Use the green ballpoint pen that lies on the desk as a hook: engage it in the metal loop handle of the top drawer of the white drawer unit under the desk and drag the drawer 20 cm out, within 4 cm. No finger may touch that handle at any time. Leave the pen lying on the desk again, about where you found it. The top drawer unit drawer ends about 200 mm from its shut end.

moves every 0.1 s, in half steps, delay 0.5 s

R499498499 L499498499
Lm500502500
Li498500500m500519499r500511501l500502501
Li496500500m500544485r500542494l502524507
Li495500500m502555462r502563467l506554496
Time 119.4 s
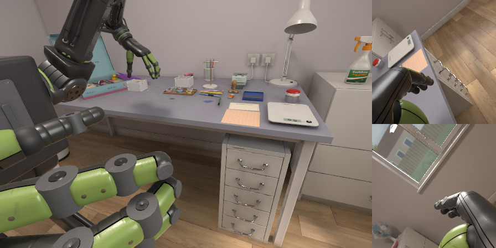C527 R484516277577494563563498423096t515488623i521606624m504606625r487607622l472604602e406585235 L454534427501600500407501536096t515512623i521394624m504394625r487393622l472396602e460463377

Lm502540457r503550448l507560468
R500500497 Li498500500m502517470l505538455
Ll501511465
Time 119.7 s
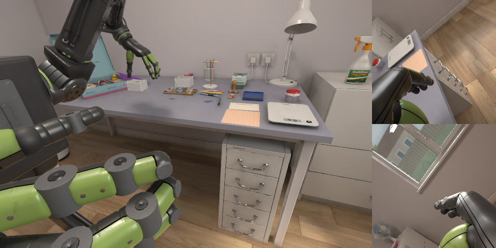C527 R484516277577494563563498423096t515488623i521606624m504606625r487607622l472604602e406585234 L454534427500600500407501536096t515512623i521394624m504394625r487393622l472396602e460463377

Lm500501494l500500486
Lt500499500i500501500m500500495r500499495l500499494
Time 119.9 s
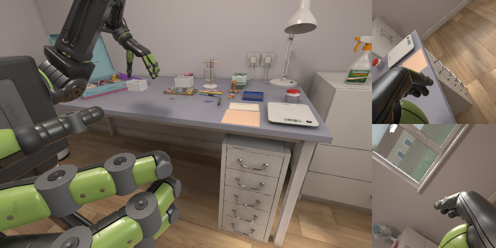C527 R484516277577494563563498423096t515488623i521606624m504606625r487607622l472604602e406585235 L454534427501600500407501536085t515512623i518395624m504429617r487424620l473412608e460463377

L514500506t500488501i500511501
L534504520501498499500t500486501i500513501
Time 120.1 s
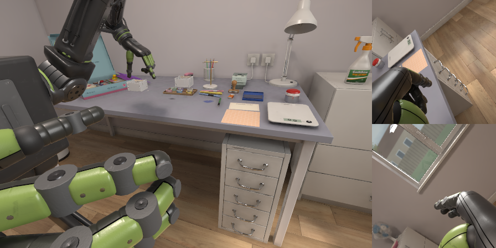C527 R484516277577494563563498423096t515488623i521606624m504606625r487607622l472604602e406585234 L454534427501600500407501536072t515512623i516396624m506455585r490460580l478459586e460463377

L555510536504498499500t500487499i500515495
L575516547504498499500t500489493i500514487
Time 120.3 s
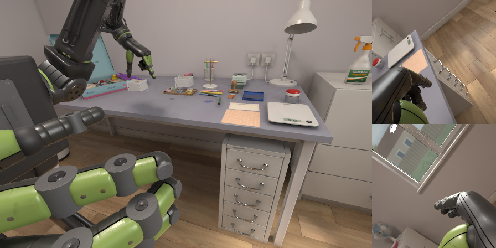C527 R484516277577494563563498423096t515488623i521606624m504606625r487607622l472604602e406585234 L454534427501600500407501536072t515512623i515395624m506457579r490461571l478462564e460463377

L583518550504498499500t500487485i500513484
L583518553504498499500t501490485i501510489
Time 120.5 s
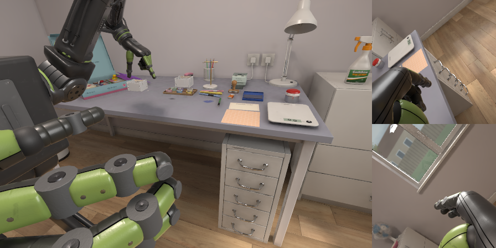C527 R484516277577494563563498423096t515488623i521606624m504606625r487607622l472604602e406585234 L454534427501600500407501536070t515511623i515396624m506457575r490460568l478462561e460463377

L582518551504498496500t501489489i501510495
L582520551504496496500t501489495i501509498
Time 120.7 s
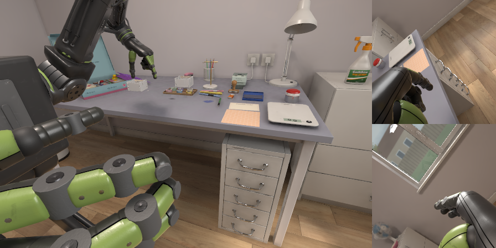C527 R484516277577494563563498423096t515488623i521606624m504606625r487607622l472604602e406585234 L459535430501600500406501535053t515500624i515407625m506457574r490460566l479461560e463465379

R499498499 L582520551506496497500t501491498i501506499
L583522553506498497500t500498500
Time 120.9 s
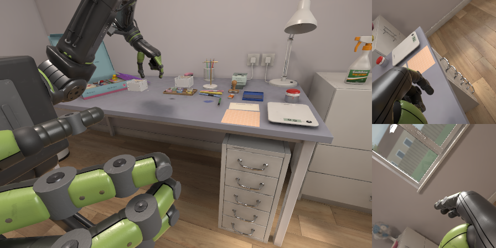C527 R484516277577494563563498423096t515488623i521606624m504606625r487607622l472604602e406585234 L467537436501600502406500535040t515492620i516418616m506457574r490460566l479461560e466469382

L583524553506498497500
L582524551506496497500t500501500
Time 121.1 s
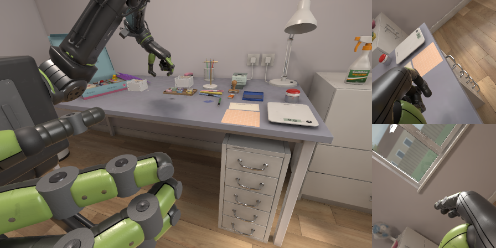C527 R484517277577494563563498423096t515488623i521606624m504606625r487607622l472604602e406585234 L477540442501600503406500535029t516485609i516424609m506457574r490460566l479461560e468472385

L582524551504496496500t500501500
L579526551504498496500t501494498i501506498m500500499r500500498l500499499
